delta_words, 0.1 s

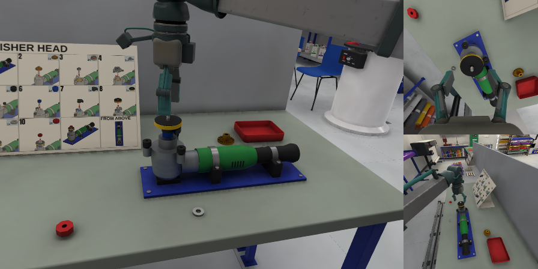R -55 204 558, 0 100 0, 13 0 99, 72. Base. Camera 403, 3 44 90, 100 -7 0

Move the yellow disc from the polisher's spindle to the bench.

R left 2 down 28 away 3 tipaway 0 B500500500
